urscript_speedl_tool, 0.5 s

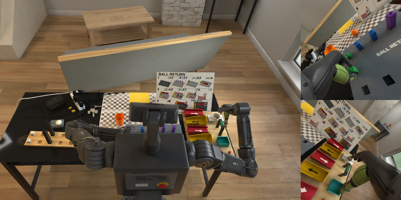R 493 1025 872, 0 100 -2, -5 2 100, 96, tips 15 -12 123, 21 106 124, 4 106 125, -13 107 122, -28 104 102. L -58 1199 820, -1 100 -1, 7 -1 -100, 7, tips 15 -30 124, 16 -60 125, 7 -45 63, -10 -42 56, -22 -42 51. Base. Camera 1247, 3 71 70, 100 -5 0

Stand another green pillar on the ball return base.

speedl(in_tool([0.000, 0.000, 0.000, 0.00, 0.00, 0.00]), a=5) # right
rq_move(0) # right
set_thumb([0.000, 0.000, 0.000]) # right
set_index([0.000, 0.000, 0.000]) # right
set_middle([0.000, 0.000, 0.000]) # right
set_ring([0.000, 0.000, 0.000]) # right
set_little([0.000, 0.000, 0.000]) # right
speedl(in_tool([0.001, -0.002, 0.016, 0.00, -0.02, 0.02]), a=5) # left
rq_move(255) # left
set_thumb([-0.004, 0.022, 0.006]) # left
set_index([-0.004, -0.021, 0.008]) # left
set_middle([0.000, 0.000, 0.000]) # left
set_ring([0.000, 0.000, 0.000]) # left
set_little([0.000, 0.000, 0.000]) # left
set_base([0.000, 0.000, 0.000])
